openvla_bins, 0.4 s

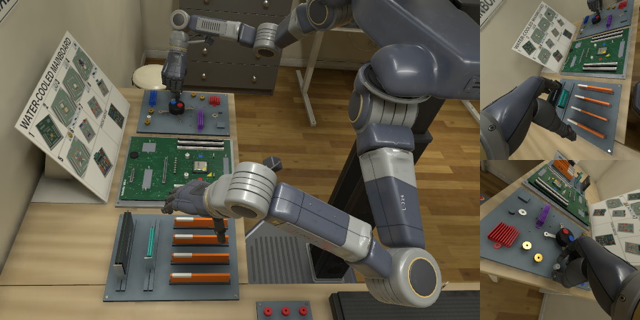R -216 -240 1329, -10 69 72, -11 71 -70, 11, tips 15 28 125, 16 65 125, 7 43 74, -10 40 66, -21 39 60. L -80 121 755, -10 69 72, 75 53 -40, 96, tips 15 12 123, 21 -106 124, 4 -106 125, -13 -107 122, -28 -104 102. Base. Camera 825, 10 -69 -72

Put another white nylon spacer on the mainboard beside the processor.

128 128 128 128 128 128 9 128 132 128 128 125 128 128 128 128 128 128 128 128 128 128 128 128 128 128 128 128 255 128 128 128 128 128 128 128 128 128 128 128 128 128 128 128 128 128 128
